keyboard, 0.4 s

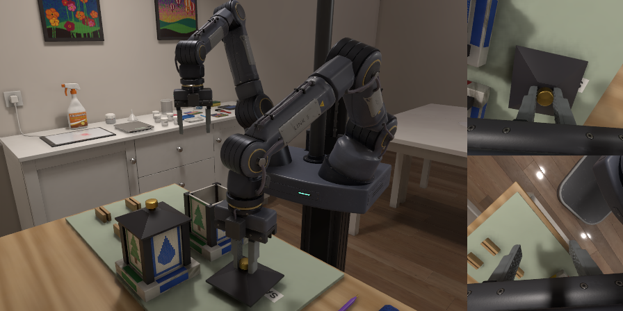R -122 258 1042, 0 100 0, 99 0 14, 70. L 17 418 591, 0 100 0, 84 0 -54, 23. Base. Camera 479, 0 31 95, 100 1 0

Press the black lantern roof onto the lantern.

L> a1 r62 w4 e1 x10
